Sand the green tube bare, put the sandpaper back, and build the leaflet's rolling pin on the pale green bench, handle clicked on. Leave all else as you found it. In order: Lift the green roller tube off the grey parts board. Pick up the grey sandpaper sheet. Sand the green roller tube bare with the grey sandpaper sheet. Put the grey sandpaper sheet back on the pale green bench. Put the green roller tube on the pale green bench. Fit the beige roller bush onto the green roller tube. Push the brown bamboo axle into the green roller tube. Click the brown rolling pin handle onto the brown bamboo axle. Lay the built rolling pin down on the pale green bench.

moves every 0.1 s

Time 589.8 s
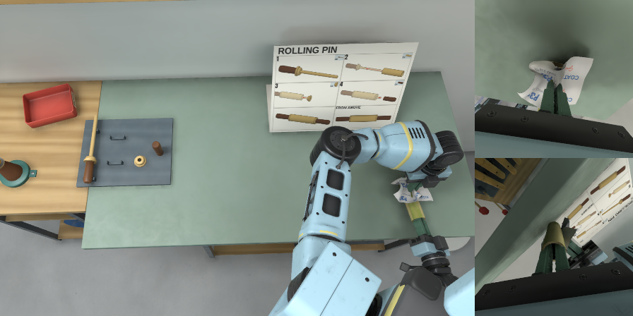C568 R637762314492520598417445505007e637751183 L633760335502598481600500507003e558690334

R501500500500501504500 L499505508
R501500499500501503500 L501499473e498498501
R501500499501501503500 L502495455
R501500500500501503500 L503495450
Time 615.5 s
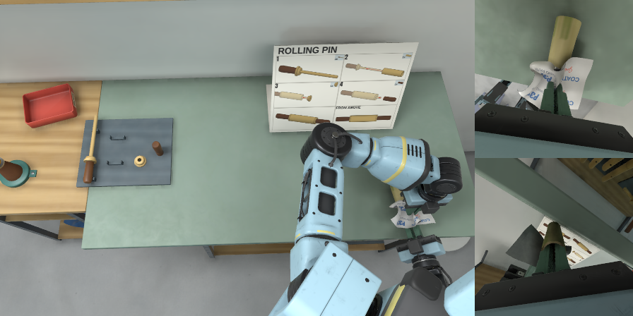C568 R630762312492519598430569481007e653750184 L628756312502598482600499508003e553688335

R499499502500500496500 L497509523e496501500
R499499503500500496500 L495513544e494502501
R499499501500499496500 L494513549
R500499500500499496500 L494514549
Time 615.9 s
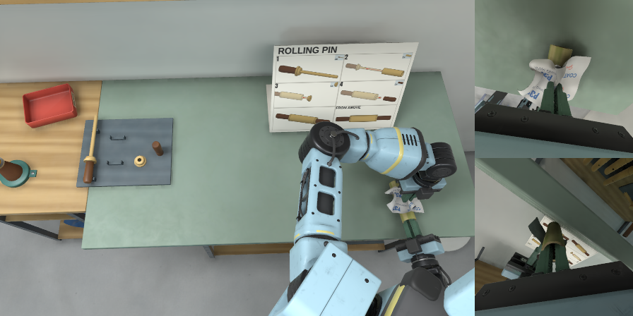C568 R630762313493519598434573481007e653749185 L626759327502598481600500507003e551688335

R499500499500499497500 L495512541
R499500499501499497500 L497506508
R499500499501499496500 L500500473
R499500500501499496500 L502496453
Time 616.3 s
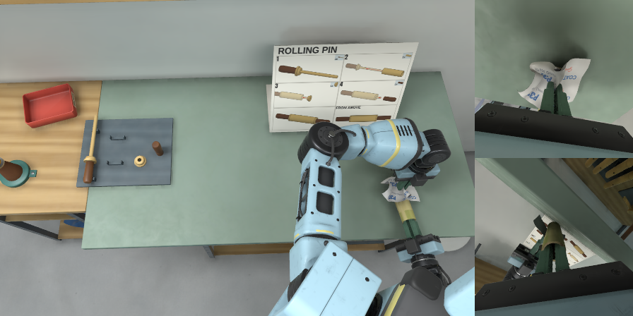C568 R629762313493519598438576480007e654749185 L626760332502598481600500508003e550689335

R500500500501499496500 L502495449e502499500
R499500501500499497500 L502495449
R499499501500499497500 L502496456
R499500501500499496500 L499503489
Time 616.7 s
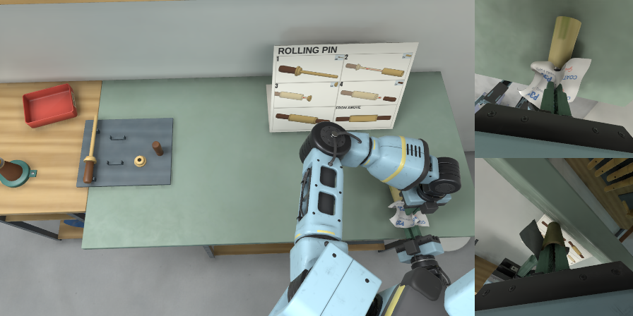C568 R629762313493519598442579480007e654749185 L627757314502598482600499508003e552688335

R500499502500499496500 L496509524
R499499502500499496500 L495512545
R499499501500500497500 L495513548
R499499500500500497500 L495514548
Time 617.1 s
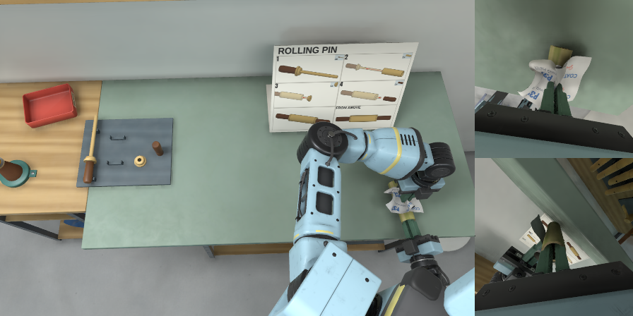C568 R629762313493519598447583480007e655749185 L626758324502598481600500507003e550689335

R499499500500499496500 L495513542
R500500500500499496500 L498507509e500499500
R500500500501499497500 L500500473
R499500500501499497500 L502496452
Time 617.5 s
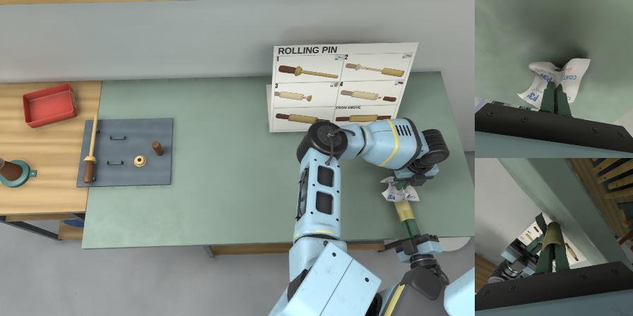C568 R629762313493520598453586479007e656749186 L625760331502598481600500508003e550688336

R499500500501499496500 L501496449
R499500501501499496500 L501496450
R499499501500499497500 L501496456
R499499501500499497500 L499502489
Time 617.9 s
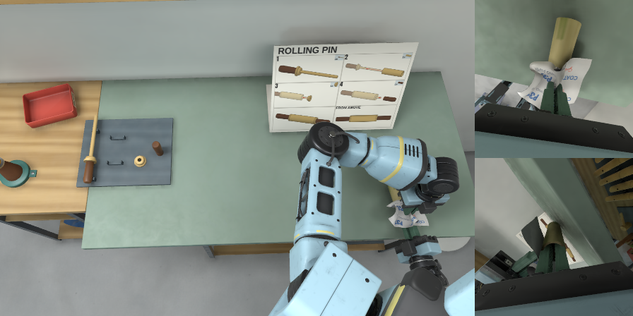C568 R628762312493519598458588480007e656749185 L626756312502598482600500508003e551688335

R499499502500499496500 L498509523
R498499503500499496500 L496512545e494499501
R499499501500499497500 L495513549e496499501
R499499500500499497500 L495514549e499502500
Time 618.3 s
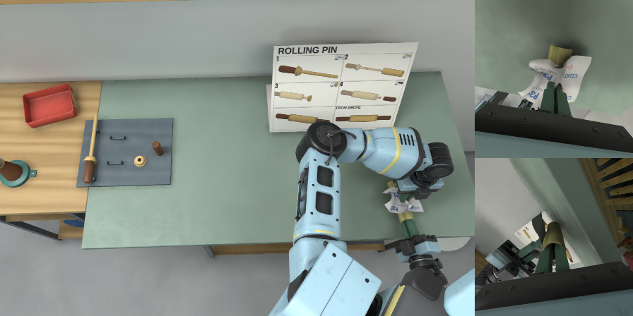C568 R628762313493519598463591480007e657748186 L625759327502598481600500507003e549688336

R499499499500499496500 L495512542e501503499
R499500499500499496500 L497506509
R500500500501499497500 L499500473
R500500500501499497500 L501496453
